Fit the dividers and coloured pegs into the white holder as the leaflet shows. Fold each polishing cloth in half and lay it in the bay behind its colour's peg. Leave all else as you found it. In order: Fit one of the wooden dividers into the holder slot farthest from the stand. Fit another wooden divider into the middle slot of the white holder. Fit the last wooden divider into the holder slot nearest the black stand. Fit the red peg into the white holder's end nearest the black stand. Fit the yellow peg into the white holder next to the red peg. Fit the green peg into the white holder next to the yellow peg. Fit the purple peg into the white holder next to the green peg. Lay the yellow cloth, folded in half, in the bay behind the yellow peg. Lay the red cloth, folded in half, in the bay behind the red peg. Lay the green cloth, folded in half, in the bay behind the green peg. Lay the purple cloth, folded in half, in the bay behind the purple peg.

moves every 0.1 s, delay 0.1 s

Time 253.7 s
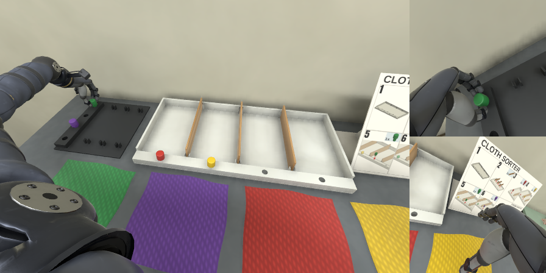C546 R615584298500600500553500585096t515488623i521606624m504606625r487607622l472604602e630574212 L382620417500600500497500400024t515473624i524433626m506434625r490460566l479461560e390561315 E532546

Lt500495499i499503499m500503499
Lt501484496i499507498m500508497r500500497l500500498
Lt502478493i499510497m500510496l501500497
Lt502480493i499510497
Lt502482494r500500497l501499497
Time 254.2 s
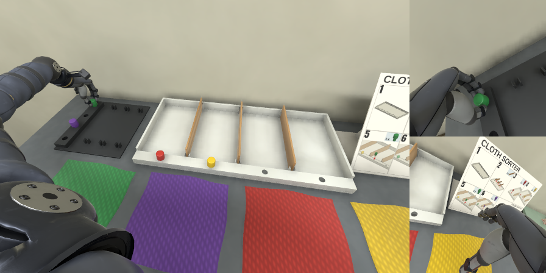C546 R615584298500600500553500585096t515488623i521606624m504606625r487607622l472604602e630574212 L382620417500600500497500400018t515469624i524436625m507437625r490460564l479461558e390561315 E532546

Lt502485495
Lt501486496i498509498m499509497r500500497l500500498
Lt501487496i498508498m499508497r500500497l500500498
L500499500t501488497i499507498m499507498l500500498
L500497500t501489497i499506498m500506498r500499497l500499498
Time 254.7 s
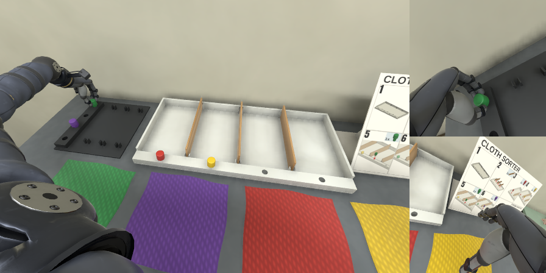C546 R615584298500600500553500585096t515488623i521606624m504606625r487607622l472604602e630574212 L382620417500600500497500400018t515470624i524437625m506437625r491460560l479460554e390561315 E532546

L500494500t501490497m500505498l500499498
L500490500t501490497i499505498l500499498
L500487500t501491498i499504499r499499498
L500483500m500504499l500499499
L500480500t501489497i499505499m500505498r499499499
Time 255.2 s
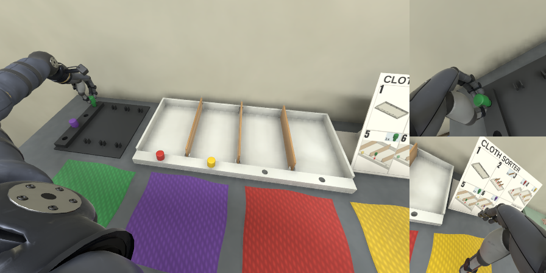C546 R615584298500600500553500585096t515488623i521606624m504606625r487607622l472604602e630574212 L382616417500600500497500400018t515471624i524437625m506437625r490459557l478459552e390560314 E532546

L501477499t501488497i499506498r500498499
L504476497t501489497
L513480493500502500500t501490497
L522486489500505500500
L532493484500507500500
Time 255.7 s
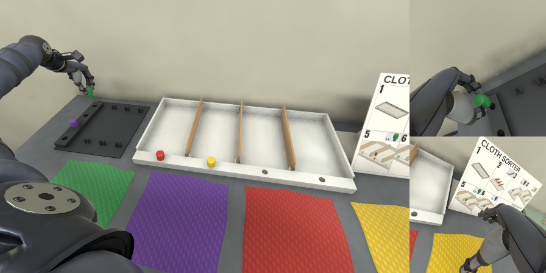C546 R615584298500600500553500585096t515488623i521606624m504606625r487607622l472604602e630574212 L386605415499600500495500400018t515470624i523437625m506437625r490457556l478458551e388556312 E532546

L539497480500508499500t501488497
L542500477499508499500t501486496m500506498
L542500477499508500500i499507498
L542500478500509500500
L543500478500509499500
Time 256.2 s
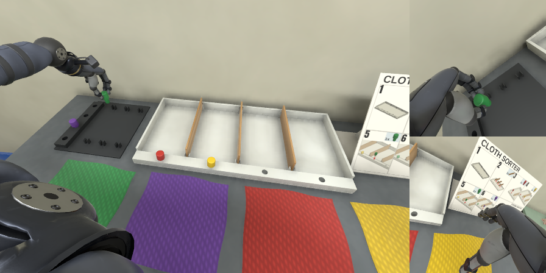C546 R615584298500600500553500585096t515488623i521606624m504606625r487607622l472604602e630574212 L407603404499600500480500402018t515470624i524437625m506437625r490457556l478458551e384543304 E532546

L543500478500509499500
L542500478500509500500
L542500478499509500500
L542499478499508499500t501488497i499506499
L542500479500508499500
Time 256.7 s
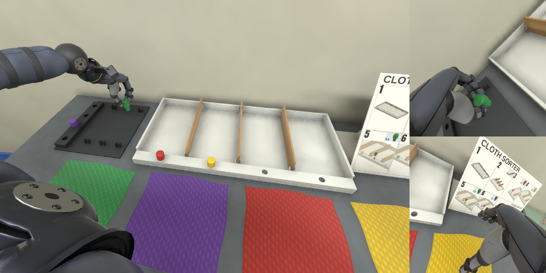C546 R615584298500600500553500585096t515488623i521606624m504606625r487607622l472604602e630574212 L430603392499600500464500407018t515470624i524437625m506437625r490457556l478458551e383538301 E532546

L542500479500509500500
L543500478500509500500t501489497m500505498
L543499478500509499500t500491497i499505498
L542500478499509499500t500492498i499504498m500504498
L542500478499508500500m500504499
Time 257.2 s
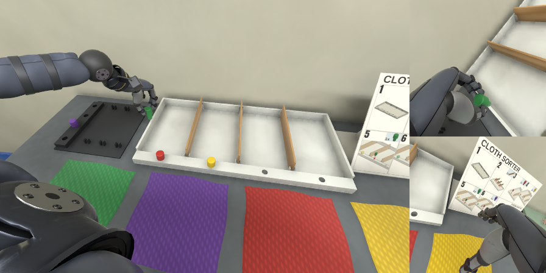C546 R615584298500600500553500585096t515488623i521606624m504606625r487607622l472604602e630574212 L453603380500600500449500414018t515471624i524437625m506437625r490457556l478458551e384541303 E532546

L543500478500508500500t501490498
L543500478500509500500t501486496i499506498m500506497
L542499479500509499500t502485496i499507498m499507497
L542499479500509499500
L542500478500508500500e522537523
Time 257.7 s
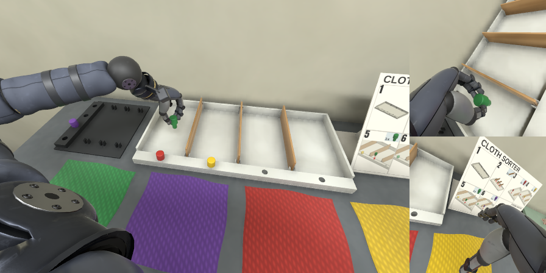C546 R615584298500600500553500585096t515488623i521606624m504606625r487607622l472604602e630574212 L476603368500600500436500423018t515470624i523437625m506437625r490457556l478458551e388555312 E532546

L542500478500508500500t501486496
L543499478500509500500
L543500478499509500500
L542500478500509500500
L542500478500509500500
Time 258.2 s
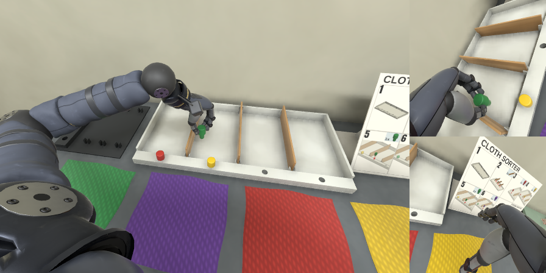C546 R615584298500600500553500585096t515488623i521606624m504606625r487607622l472604602e630574212 L500603356500600500425500434018t515470624i523437625m505437625r490457556l478458551e403575325 E532546

L542500477500508500500
L542500478500508500500
L543500478500509500500
L543500478500509499500
L542499478500508499500
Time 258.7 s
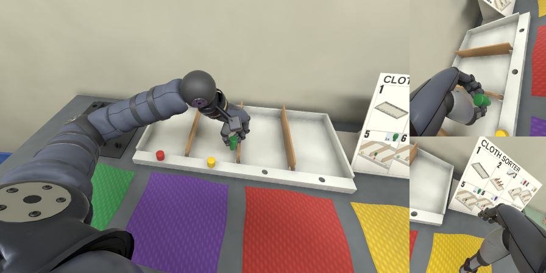C546 R615584298500600500553500585096t515488623i521606624m504606625r487607622l472604602e630574212 L523603344500600500415500448018t515470624i523437625m505437625r490457556l478458551e426586334 E532546

L541499478500508500500
L538501480500508500500
L533503483500507500500
L523507488500505499500
L513511493500503499500
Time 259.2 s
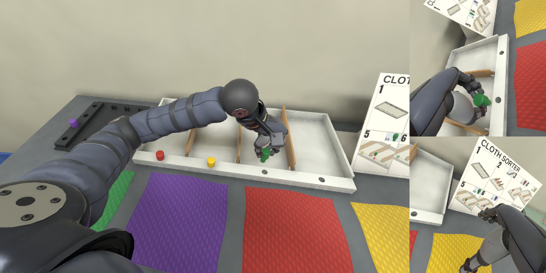C546 R615584298500600500553500585096t515488623i521606624m504606625r487607622l472604602e630574212 L543604334500600500408500460018t515470624i523437625m505437625r490457556l478458551e448590338 E532546

L505514497
L501515499
L499515500
L499514500
L500510500
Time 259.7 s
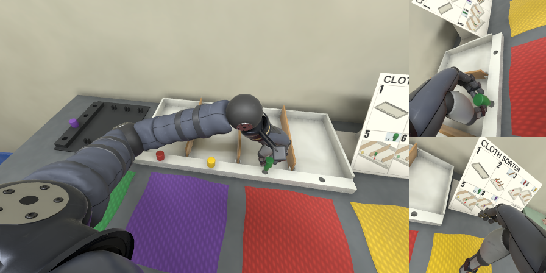C546 R615584298500600500553500585096t515488623i521606624m504606625r487607622l472604602e630574212 L545612332500600500408500462018t515470624i523437625m505437625r490457556l478458551e449594336 E532546

L500507500
hold
hold
hold
L500500501
L501501501
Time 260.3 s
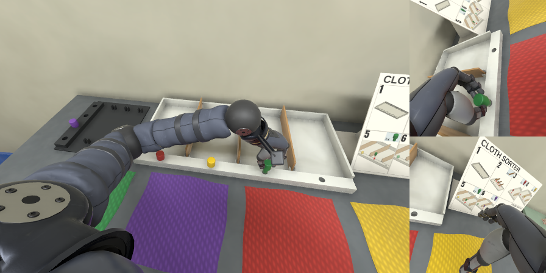C546 R615584298500600500553500585096t515488623i521606624m504606625r487607622l472604602e630574212 L545614332500600500408500462018t515470624i523437625m505437625r490457556l478458551e448596335 E532546

L501503501
L500505500
L500505500
L500505500t500487496
L500505500
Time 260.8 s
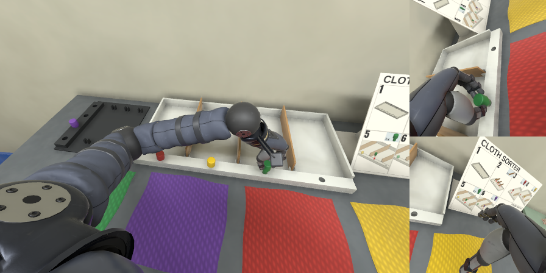C546 R615584298500600500553500585096t515488623i521606624m504606625r487607622l472604602e630574212 L546616333500600500408500462018t515470624i523437625m505437625r490457556l478458551e448596335 E532546

L500506500
L500506500
L499506500
L499505500
hold
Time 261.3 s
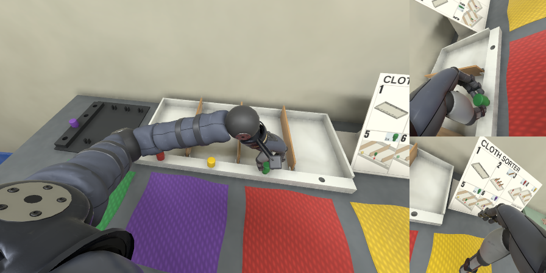C546 R615584299500600500553500585096t515488623i521606624m504606625r487607622l472604602e630574212 L546618333501600500408501462018t514470624i523437625m505437625r490457556l478458551e448597334 E532546

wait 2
L500503500
L500505500
L499506500
L499507500
L500507500
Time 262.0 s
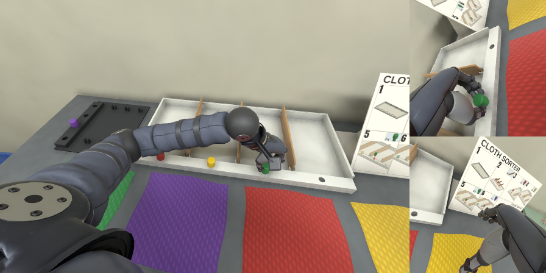C546 R615584298500600500553500585096t515488623i521606624m504606625r487607622l472604602e630574212 L546619333501600500408501462018t514470624i523437625m505437625r490457556l478458551e447598334 E532546

L500507500t502486496
L499506500
L499506500
hold
hold
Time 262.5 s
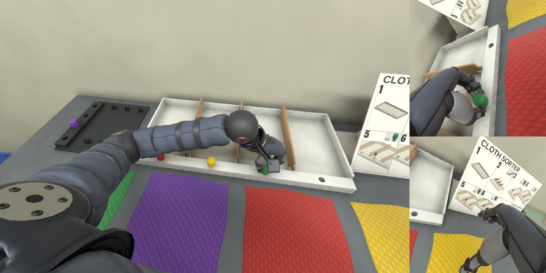C546 R615584299500600500553500585096t515488623i521606624m504606625r487607622l472604602e630574213 L546621333501600501408501462017t514470624i523437625m505437625r490457556l478458551e447599334 E532546

L499503500t502485496i499508498m501507498
L499501500t502489497i499506498m501506498
L499500500t500496499i500502499m500502499
Lt500501500i500499500m499500500
L500501500t499502500i500498500m499498500
Lt500503500i499497500m500497500
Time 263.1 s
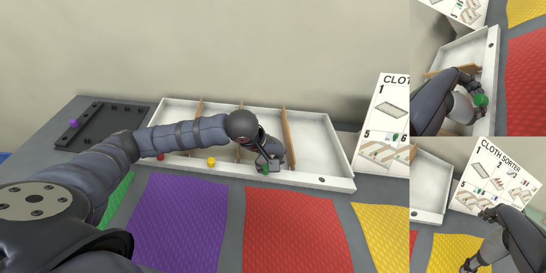C546 R615584298500600500553500585096t515488623i521606624m504606625r487607622l472604602e630574212 L545621333500600500408500462020t514471624i524435625m506436625r490457556l478458551e447598333 E532546

Lt500504500i500496500m500496500
Lt500509500i500491500m500490500r500502504l501502502
Lt501508500m500492500l500501503
Lr500502507l501502506
Lm501498500r500500504l500501504
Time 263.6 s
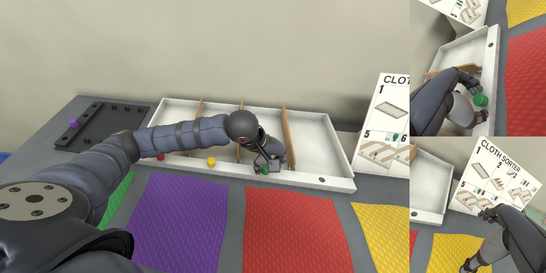C546 R615584298500600500553500585096t515488623i521606624m504606625r487607622l472604602e630574212 L546621333500600500408500462038t514480624i524426625m506426625r490459559l478460553e447598333 E532546

Lr500500503
Lr500500502l500500502
Lr500500502l501501502
Lr500500502l500500502
Lr500500502l500500502
L500499500l500500501
L500496500r500501501
L500492500
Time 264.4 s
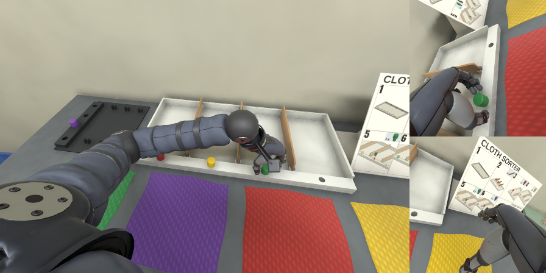C546 R615584298500600500553500585096t515488623i521606624m504606625r487607622l472604602e630574212 L546621333500600500408500462041t515481624i524425625m506425625r490459565l478461559e447598333 E532546

L500486500
L499480499e504488507
L498477500
L495478501
L487483504500498501500
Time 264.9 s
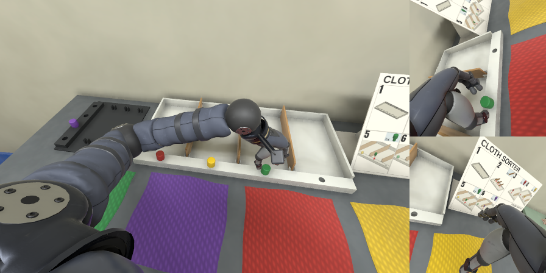C546 R615584298500600500553500585096t515488623i521606624m504606625r487607622l472604602e630574212 L545613333500600500408501462041t515481624i524425625m506425625r490460566l478461560e448594336 E532546

L477488508500497501500
L465495511500496500500
L458499513500496500500
L455500513499496500500
L455500514500495500500
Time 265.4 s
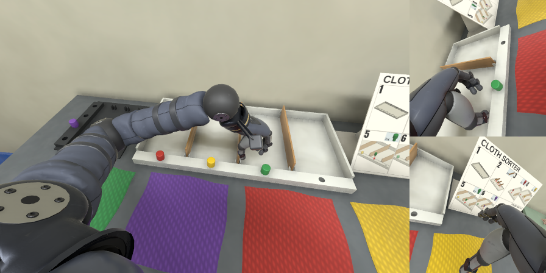C546 R615584298500600500553500585096t515488623i521606624m504606625r487607622l472604602e630574212 L531607337500600500410500457041t515481624i524425625m506425625r490460566l478461560e435590336 E532546

L455501514500495500500
L455501513500495500500t500501500m500499500
L455500513500495500500
L455500514500496501500
L455500514499495501500
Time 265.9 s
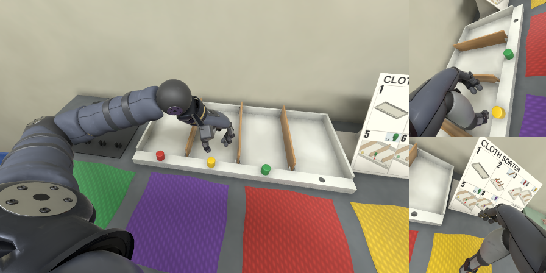C546 R615584298500600500553500585096t515488623i521606624m504606625r487607622l472604602e630574212 L506607345500600500414501448041t515481624i524425625m507425625r490460566l478461560e408580326 E532546

L455500514500495500500
L455500514500495500500
L455500514500495500500
L455500514500495500500
L455500514500495500500e488448470
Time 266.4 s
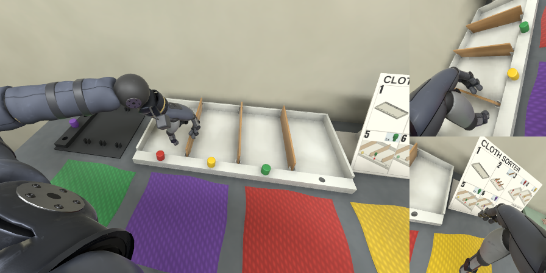C546 R615584298500600500553500585096t515488623i521606624m504606625r487607622l472604602e630574212 L482608352500600500419500441042t515482624i524425625m507424625r490460566l478461560e387553311 E532546

L455500514500495500500
L455500514500495500500i500499500
L454501514500495500500
L455501514500495500500
L455500514500496501500
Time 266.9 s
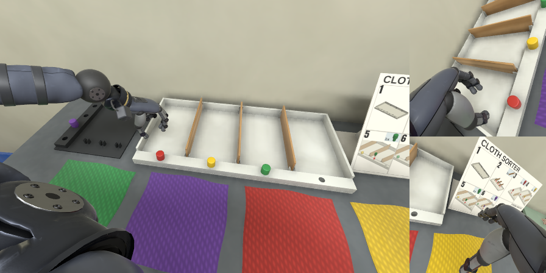C546 R615584298500600500553500585096t515488623i521606624m504606625r487607622l472604602e630574212 L457608360500600500425500434042t515482624i524425625m507424625r490460566l478461560e382531296 E532546

L455500513500496501500
L455500513500495500500
L455501514500495500500
L455501514500496501500
L455500514500495501500
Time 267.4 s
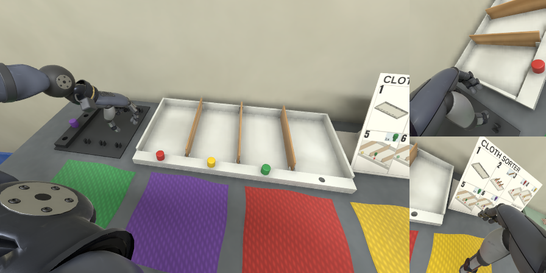C546 R615584298500600500553500585096t515488623i521606624m504606625r487607622l472604602e630574212 L432608367501600500431501427042t515482624i524424625m507424625r490460566l478461560e380529287 E532546

L455500513500495500500
L455500513500495500500
L455500514500495501500
L455501514500496501500
L456501514500496500500
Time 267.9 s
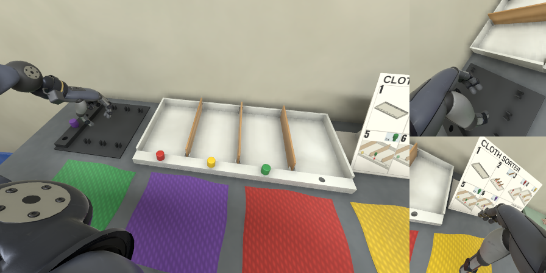C546 R615584298500600500553500585096t515488623i521606624m504606625r487607622l472604602e630574212 L408608375500600500438500421042t515482624i524424625m507424625r490460566l478461560e377534284 E532546

L456500514500495500500
L456500513500495501500
L458502512500495501500
L465505511500496500500
L474509508500497500500
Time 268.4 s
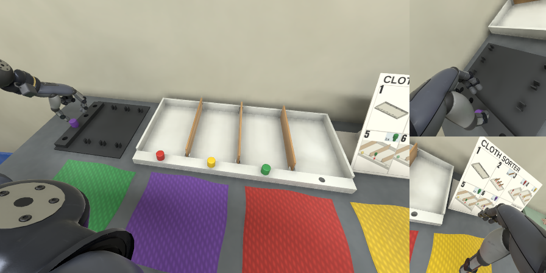C546 R615584298500600500553500585096t515488623i521606624m504606625r487607622l472604602e630574212 L384609382500600500446500416042t515482624i524424625m507424625r490460566l478461560e377541288 E532546

L486513505
L495517501
L499518500
L500517500
L500513500
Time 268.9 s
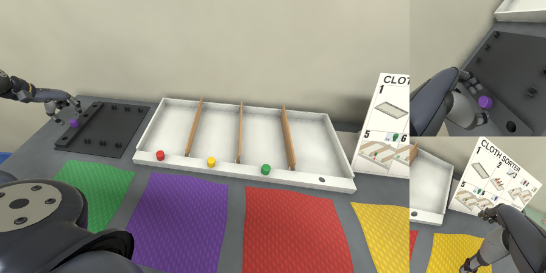C546 R615584298500600500553500585096t515488623i521606624m504606625r487607622l472604602e630574212 L376616384500600500448500415042t515482624i524424625m507424625r490460566l478461560e378545292 E532546

L500509500
L500504500
hold
hold
Lt500497500i500501500m500501500
Lt501486498i499507499m500507498r500500498l501500498
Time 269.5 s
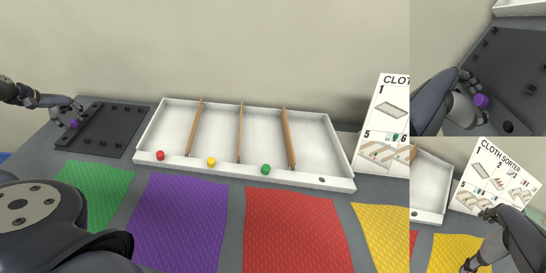C546 R615584298500600500553500585096t515488623i521606624m504606625r487607622l472604602e630574212 L376620385500600500448500415042t515482624i524424625m507424625r490460566l478461560e378546293 E532546

Lt501495500i500502500m500502500r499500500l501500500
Lt501484497i499508499m499508498r500499498l500499498
Lt499500501i500504501m500504501r500500501l500500501
Li500508501m500508501
Lt499508502i501502501m500502502
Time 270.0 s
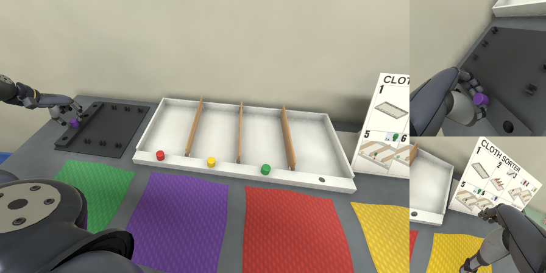C546 R615584298500600500553500585096t515488623i521606624m504606625r487607622l472604602e630574212 L376620385500600500448500415022t516469622i523432624m506432624r490460565l479461558e378546293 E532546

Lt500505501i500504500m500504500
Lt502485496i499507498m500506497r500500499l500500499
Lt500497500i500502500m500502500r500500501l500500501
Lt500499500l500500501
Lt501486496i499509497m500507497r500500499l500500499
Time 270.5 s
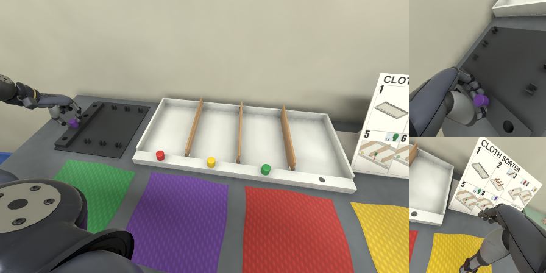C546 R615584298500600500553500585096t515488623i521606624m504606625r487607622l472604602e630574212 L376620385500600500448500415019t515471624i523437625m506437624r490460565l479461559e378546293 E532546

Lt503471489i498516494m499515493r500500497l501500497
Lt503470488i498516494m499515493
Lt503473490r500500497l501499497
Lt503476492i497513496m500513495r500500497
Lt502479493i497512496m500511495l501499498
